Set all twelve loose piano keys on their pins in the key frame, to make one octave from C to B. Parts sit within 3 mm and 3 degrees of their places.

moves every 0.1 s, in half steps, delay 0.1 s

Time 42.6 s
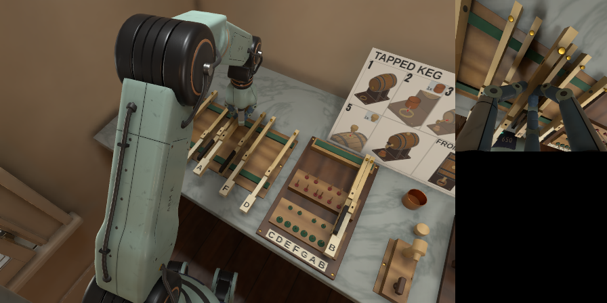C557 R507672392500600500584500445006t500485646i505507643m494507643e478563324

R559470459499500503500
R578482449
R587496442499500503500t500523486
R588500439
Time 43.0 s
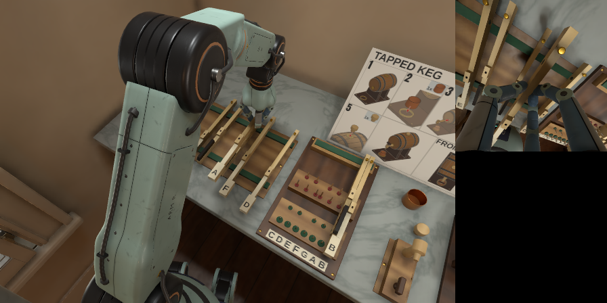C557 R523668382498600500584501445006t500485646i505507643m494507643e483561319

R590500439499500503500
R591500441
R591500441
R588500439501500502500
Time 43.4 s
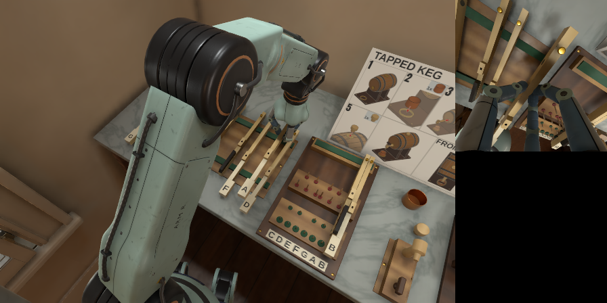C557 R540668370497600500584502445006t500485646i505507643m494507643e489561316

R590500439
R591500441499500503500
R591500441
R591500441
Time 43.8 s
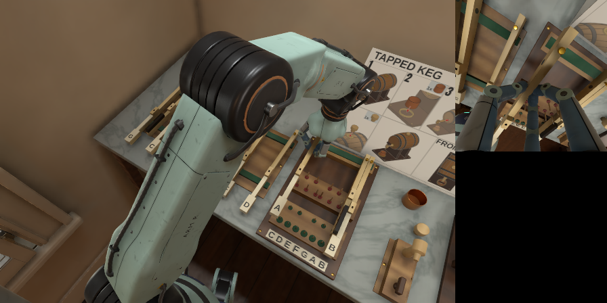C557 R559668357495600500584504445006t500485646i505507643m494507643e499563312

R588502439498500501500
R583506443
R575510450500500500500
R556510464
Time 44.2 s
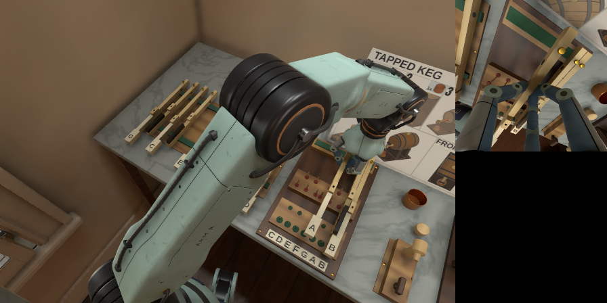C557 R579669342494600500584505445006t500485646i505507643m494507643e512570307

R535508477
R515504489
hold
hold
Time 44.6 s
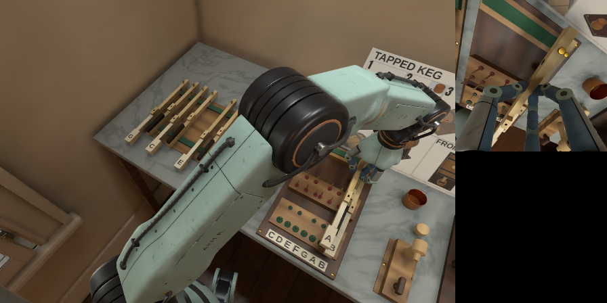C557 R584670339494600500584505445006t500485646i505507643m494507643e515572306

hold
hold
R499508503
R499514503497500499500
R498516501
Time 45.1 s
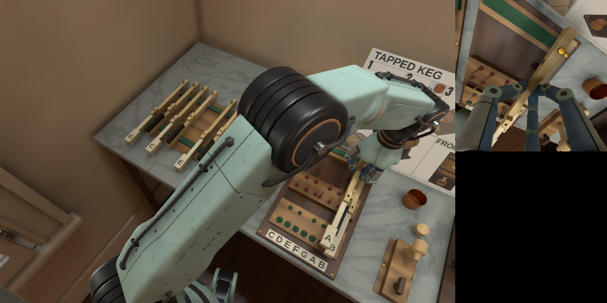C557 R584672339494600499584504445006t500485646i505507643m494507643e515573307

R500514500500500500500
R499514498504500499500
R499514498505500496500
R499512498507500496500
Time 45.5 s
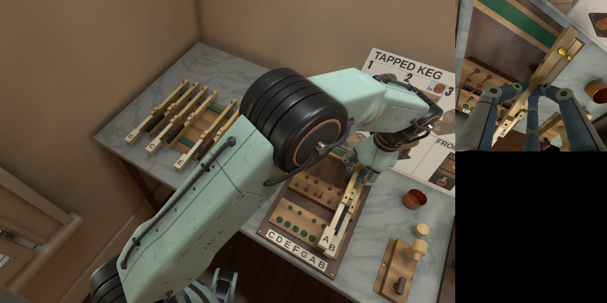C557 R584675339495600500584504445006t500485646i505507643m494507643e515573307

R499510498507500496500
R499510498505500496500
R498508501503500497500
hold
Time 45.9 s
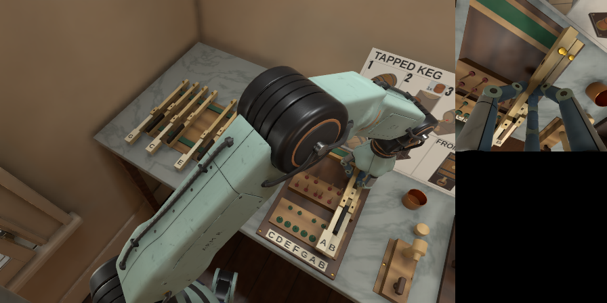C557 R584677339498600504584504446006t500485646i505507643m494507643e515572306

hold
R500500500
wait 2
Rt500512494i489491492m511491492
Rt500499500i499500500m501500500
Rt500498500i502501500m498501500
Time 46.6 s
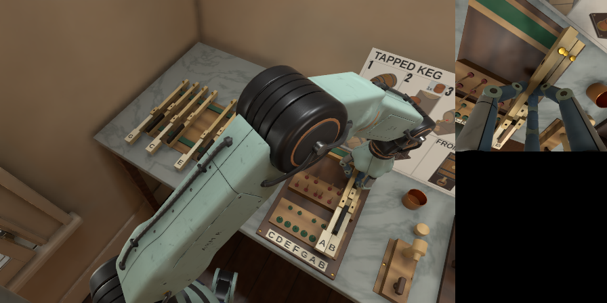C557 R584677339499600505584503446007t500485646i505507643m494507643e515572306

Rt500496500i503502500m497502500
Rt500494500i509504501m492503501
Rt500493500i510503502m491503502
Rt500496500i510502502m490502502
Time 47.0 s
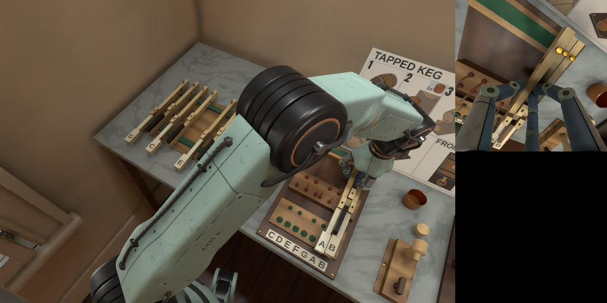C557 R584677339499600505584503446017t500479646i510510644m489510644e515572306

Rt500499500i507501502m493501502
hold
Rm495501502
Ri503501501
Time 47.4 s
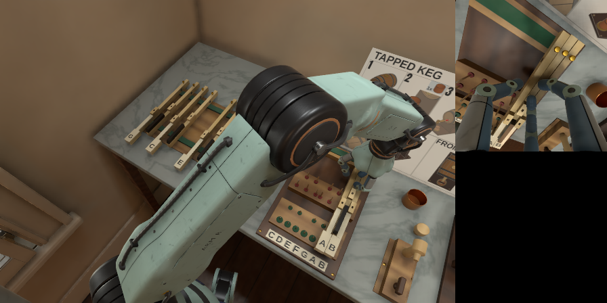C557 R584677339499600505584503446029t500476646i519512646m482511646e515571306

Rm495502502
Rm495502502
R500494500t500501500i498498499m500499500
R500480500t500506498i491494496m507496497
R485468513t500512495i484491492m516491492
R456468533t500514494i482490491m518490491
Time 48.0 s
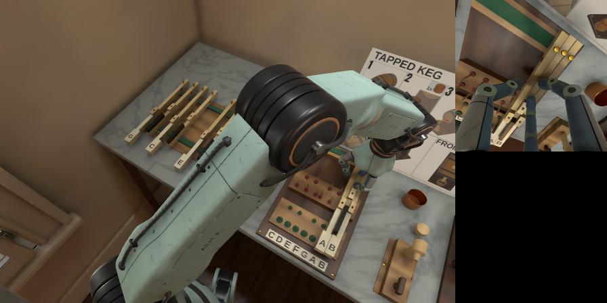C557 R583674339499600505584503446022t500479645i516509645m484509645e513570305

R430478553t500498501i502501501m498501501
R419492563497500499500t500492504i511506506m489507506
R412500567t500490505
R410502568496502501500
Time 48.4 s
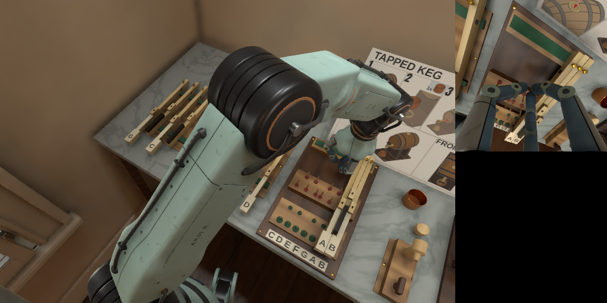C557 R568671351500600504584502446018t500481645i513507644m486508645e502564310

R412502567i503502501
R410504568498500501500
R412502567498500501500
R412502567498500501500
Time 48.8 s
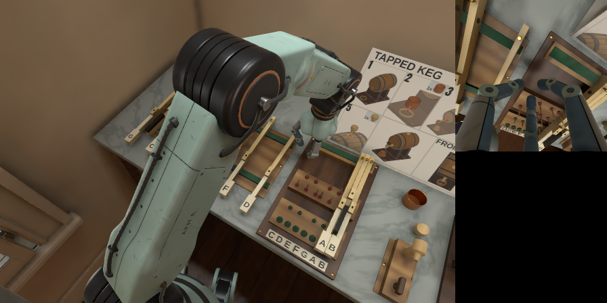C557 R549671366500600502583501445026t500478647i518510646m482511646e493563315

R412504567498500501500
R410508568498500501500
R416514566
R423522561
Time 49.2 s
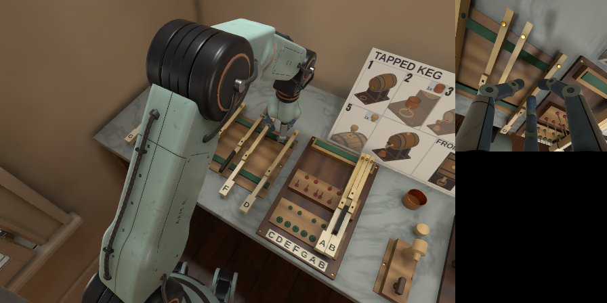C557 R530673381500600500583500445027t500478647i518510646m482511646e486564322

R438524549500500500500
R458518532
R476512518
hold
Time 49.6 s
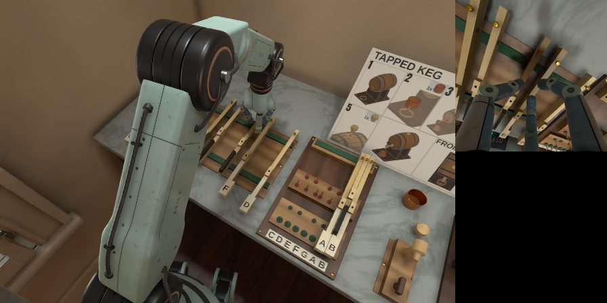C557 R518677390500600499583499445027t500478647i518510646m482511646e483567326

R498500501
hold
hold
hold
R500510500
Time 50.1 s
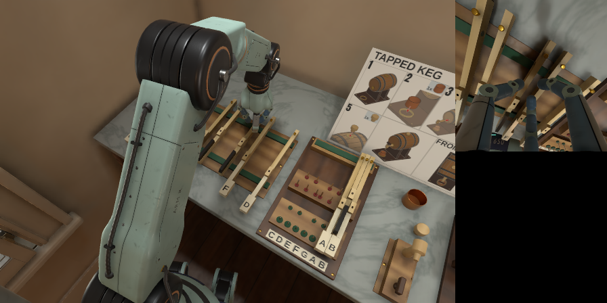C557 R517677391500600500583500445027t500478647i518510646m482511646e483567326

R500522500
R500532500
R500536500
R500532500
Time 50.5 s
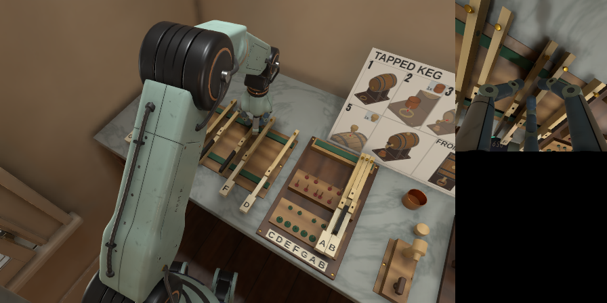C557 R518682391500600500583500445027t500478647i518510646m482511646e484570328

R500524500
hold
R500504500
hold
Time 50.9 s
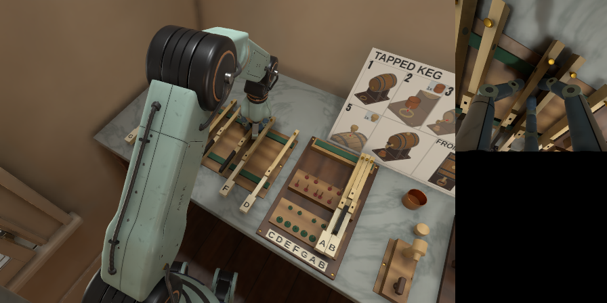C557 R518687391500600500583500445027t500478647i518510646m482511646e484571329

Rt500505500i496498500m504497500
hold
Rt500505500i496498500m504497500
Rt500505500i496498500m504497500
Rt500500499i496497500m505497500
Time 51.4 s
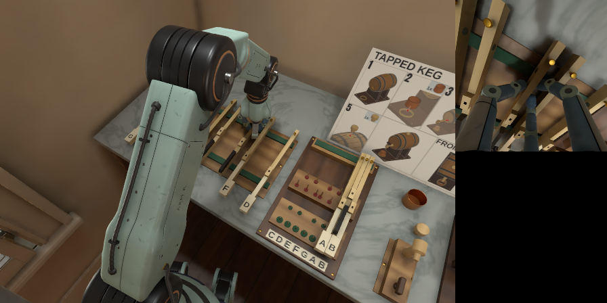C557 R518687391500600500583500445018t500483647i515509647m485509647e484571329

Rt500502500i498498500m501499500
Rt500511495i489493493m512493493
Rt500521489i480488485m520487485
Rt500525485i475484480m525484480
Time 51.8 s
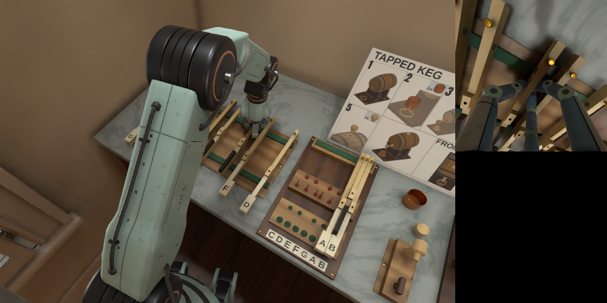C557 R518687391500600500583500445008t500484647i507507644m493507644e484571329

Ri483485486m517485485
Rt500525485i484483486m518483485
Rt500525485i480484483m518482484
R500494500t500526484
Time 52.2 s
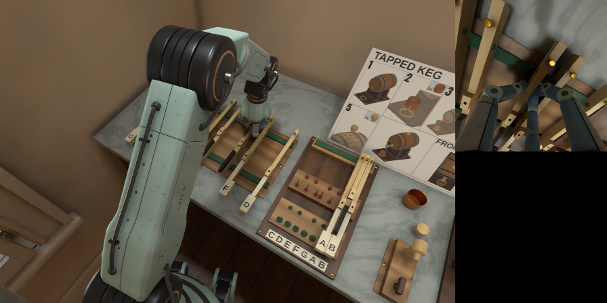C557 R518687391500600500583500445006t500485646i505507643m494507643e484571329

R500482500t500525485i480483482m517481484
R500468500
R500456500i481484483m522484481
R500456500t500524486m521484482
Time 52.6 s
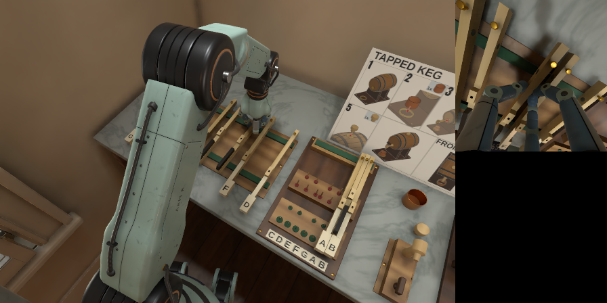C557 R517680391500600500583500445006t500485646i505508643m494507644e483568327

R500464500i481484484
R500478500m521484482
hold
hold
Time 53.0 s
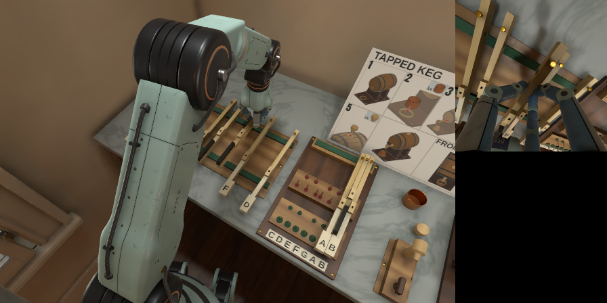C557 R518675391500600500583500445006t500485646i505508643m494507644e482566325

Ri482485484m520485483
Rt500523486
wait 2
R503486497
R508470493
R531466478
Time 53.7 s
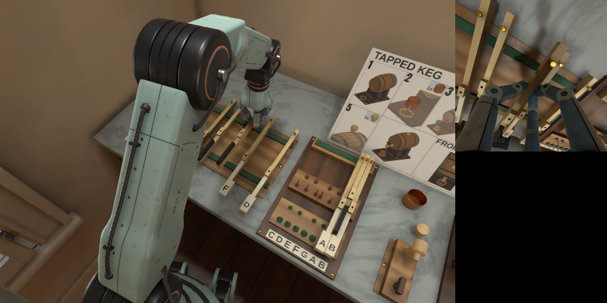C557 R518673390500600500583500445006t500485646i505508643m494507644e482565324

R557470461501500502500
R576482449
R585494444499498503500
R587500442499498503500
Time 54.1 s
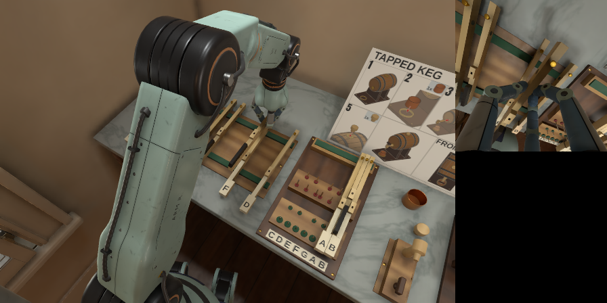C557 R531668381499600500584501445006t500485646i505508643m494507644e488563319

R588500439499498503500
R588500439
R589500441501500502500
R587500442501498502500
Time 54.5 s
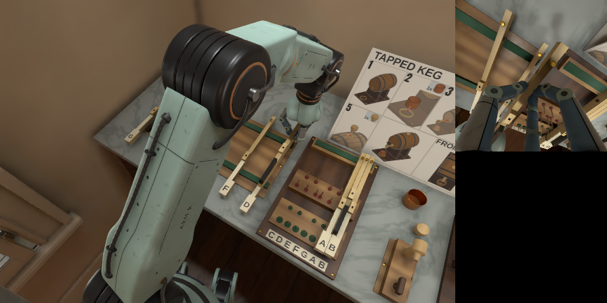C557 R550668368497600500584503446006t500485646i505508643m494507644e497564315

R588500439
R589500441498498501500
R587502442499498503500
R583506445
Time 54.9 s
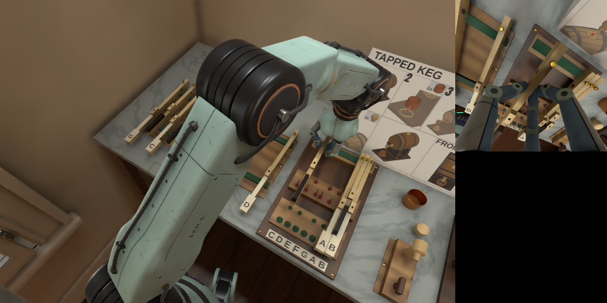C557 R566668357496600500585504447006t500485646i505508643m494507644e504567312

R575510450
R553510463
R533508477
R516504491
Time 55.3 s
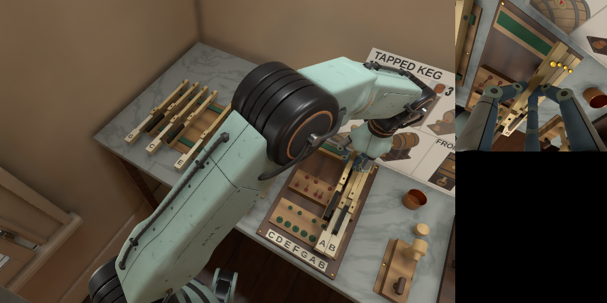C557 R582670346494600500585505448006t500485646i505508643m494507644e514573309

hold
hold
hold
hold
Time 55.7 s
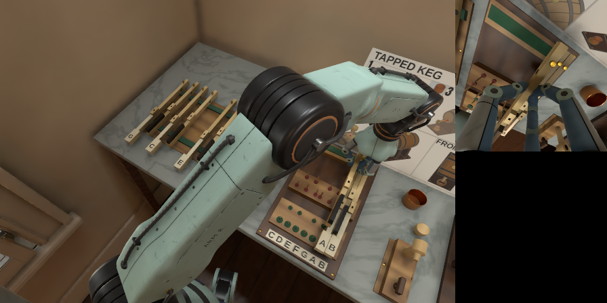C557 R584670345495600500585504448006t500485646i505508643m494507644e515574308

R499506503
R499514503
R500516500
R500516500499502498500
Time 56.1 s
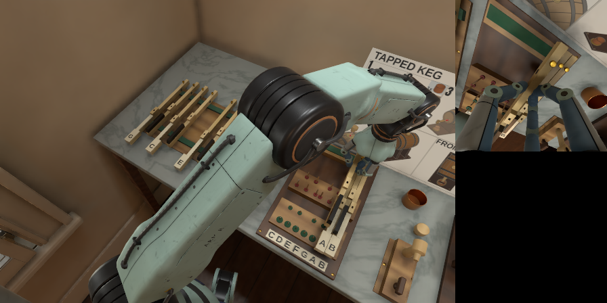C557 R584673345495600500585504448006t500485646i505508643m494507644e516575309

R500514500501502497500
R499514498505500496500
R499512498507500496500
R497512499507500496500
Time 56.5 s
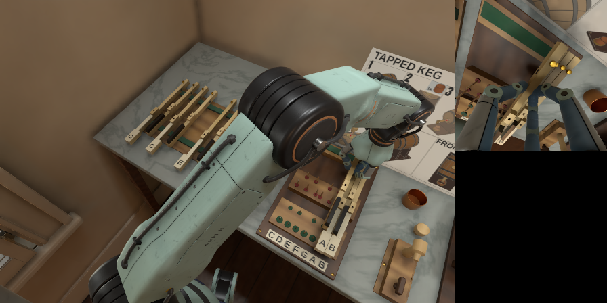C557 R584676345497600503585504447006t500485646i505508643m494507644e515574308

R497510499507500496500
R499506498505500496500
R499502498
hold
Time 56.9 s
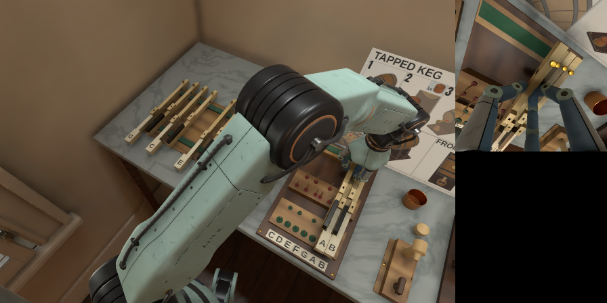C557 R583678345500600506585503447006t500485646i505508643m494507644e514573308

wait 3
Rt500512494i490492493m511491492
Rt500499500i499500500m501500500
Rt500498500i502501500m498501500
Rt500496500i503502500m497502500
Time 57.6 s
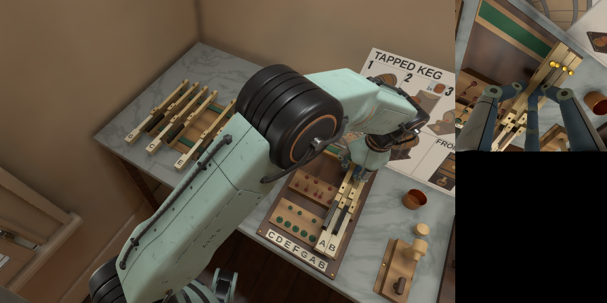C557 R583678345500600506585503447010t500483647i506509644m493508644e514573308

Rt500494500i508503501m492504501
Rt500493499i510503502m491503501
Rt500496500i510502503m491502502
Ri508501502m493501502
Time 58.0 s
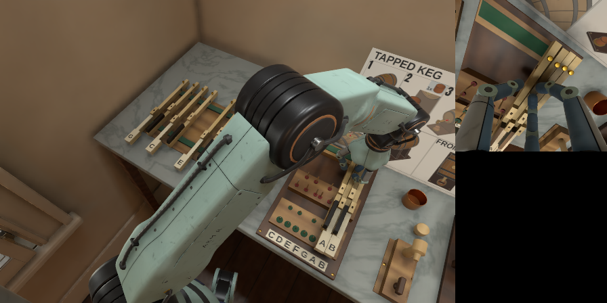C557 R583677345500600506585503447025t500476646i515511645m485511645e514573308

R500502500m493501502
Rm493501502
R500502500m492502502
hold
Ri501500500m493502502
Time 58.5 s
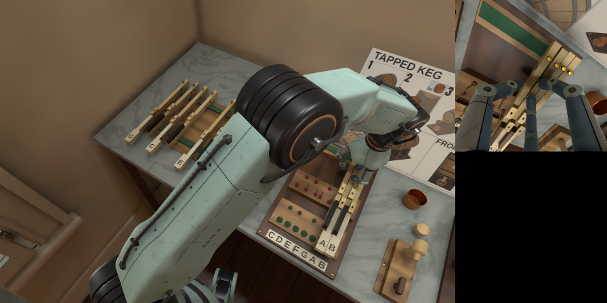C557 R583677345500600506585503447029t500476646i519512646m482511645e514573308

R500494500t500502500i498499500m500500501
R498480501t500508497i491494496m508496497
R484470509t500514494i483490491m518490491
R458468526t500516492i480488488m521488488
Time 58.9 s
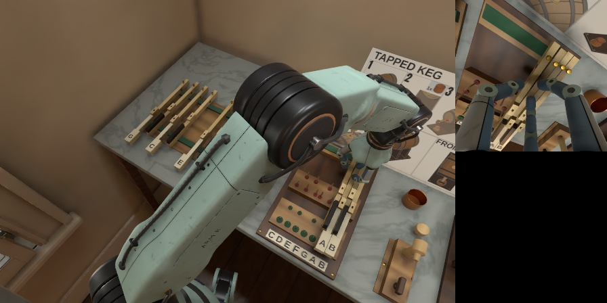C557 R582674345500600506585503447015t500483644i512507643m486508643e513571307

R433476541t500495502i506504503m495503503
R417488551t500490505
R410498555498500501500i512508507
R408502555
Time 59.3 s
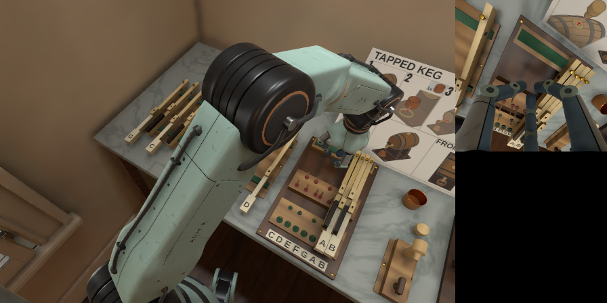C557 R565671356500600506585503447022t500480646i516510645m484509646e502565310

R408500555498500501500
R408500555
R408500555
R408502555498502501500
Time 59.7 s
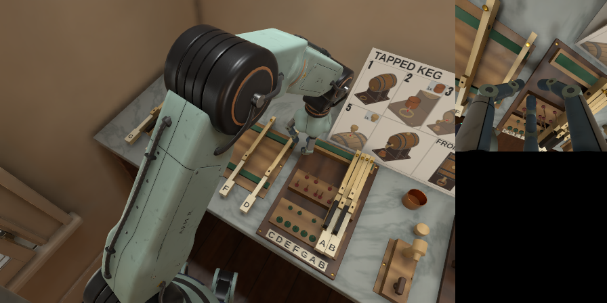C557 R546671368500600505585502447026t500479646i518511646m482510646e492561314

R408502555
R408502555
R411500557
R409500557499500503500
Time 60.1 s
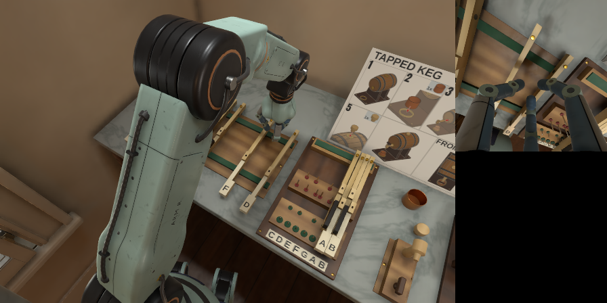C557 R526671381501600504584502446026t500479646i518511646m482510646e484561318

R408500555
R410502555
R408502555500500500500
R408500555498502501500
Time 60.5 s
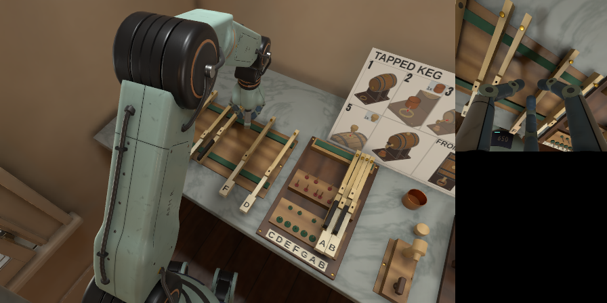C557 R509671392500600503584501446026t500479646i518511646m482510646e479562322

R408500555
R411502557
R409502557500500500500
R408500555
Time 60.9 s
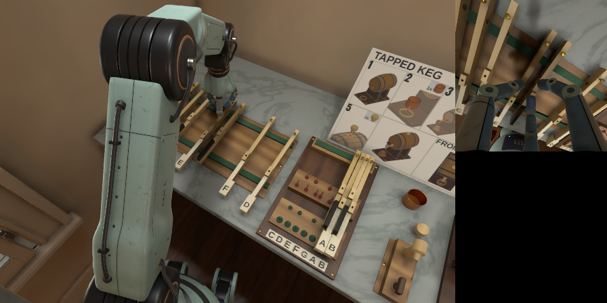C557 R486671406500600501584501445026t500479646i518511646m482510646e469567330

R408502555
R408502555498500501500
R411504557
R411508557
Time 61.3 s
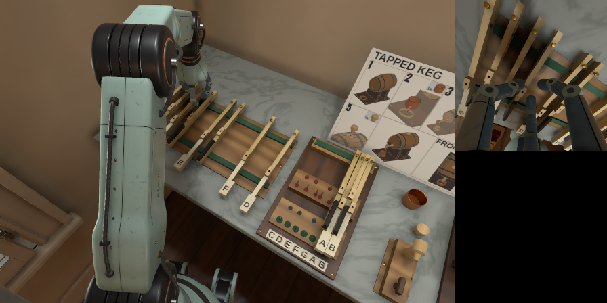C557 R466672418501600500584500445026t500479646i518511646m482510646e461575338

R414514554
R419522550
R435524539
R456518526
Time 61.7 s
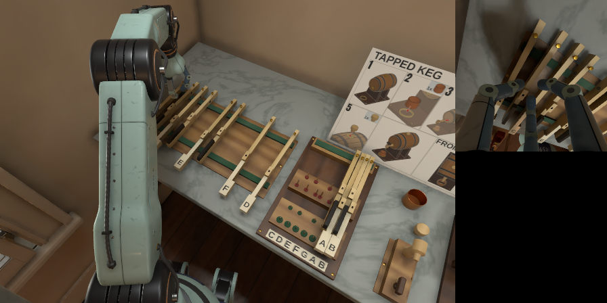C557 R449676429500600500584500445026t500479646i518511646m482510646e453587346

R478508515
R492504507
hold
hold
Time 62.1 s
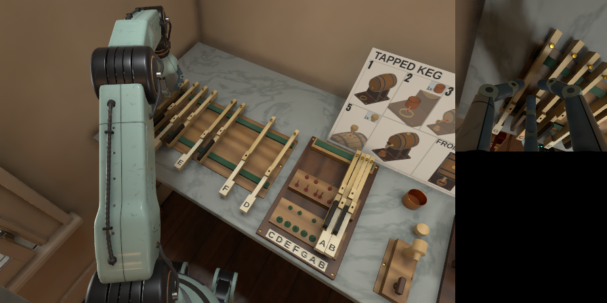C557 R446677431500600500584500445026t500479646i518511646m482510646e452589347

hold
hold
R500510500
R500522500500502500500
R499534503
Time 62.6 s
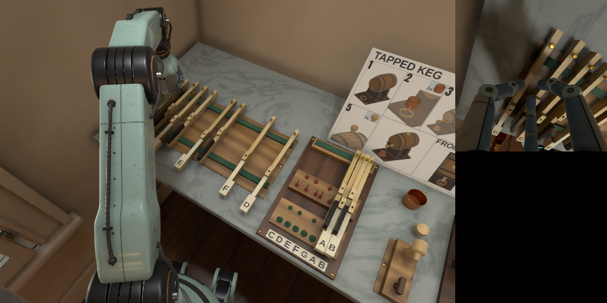C557 R446679431500600500583500445026t500479646i518511646m482510646e452590348

R499538503
R500532500
R500524500
R500512500
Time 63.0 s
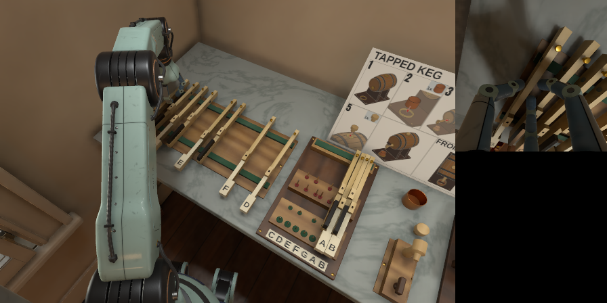C557 R446686431500600500583500445026t500479646i518511646m482510646e452593349

R500504500
hold
Rt500504500i496498500m504498500
hold
Rt500504500
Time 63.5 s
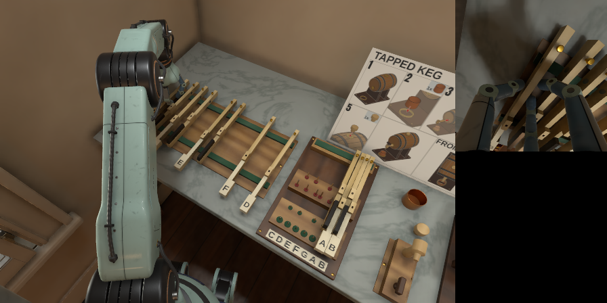C557 R446687431500600500583500445025t500479646i518510646m482510646e452594349

Rt500504500i496497500m504498500
Rt500499500i496497500m504498500
Rt500501500i498498500m500499500
Rt500510495i489493493m510493493
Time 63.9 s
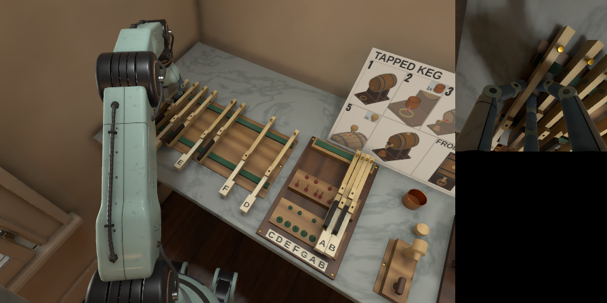C557 R446687431500600500583500445017t500482647i513508647m487508647e452594349

Rt500520489i480488485m520487485
Rt500526484i473483477m527483478
Rt500525485i481484483m520484484
R500498500t500525485i480484483m521485483
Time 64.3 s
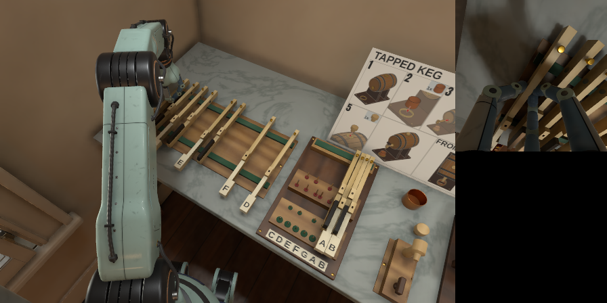C557 R446687431500600500583500445006t500485645i505507642m494507642e452594349

R500488500t500523487
R500476500
R500462500
R500454500
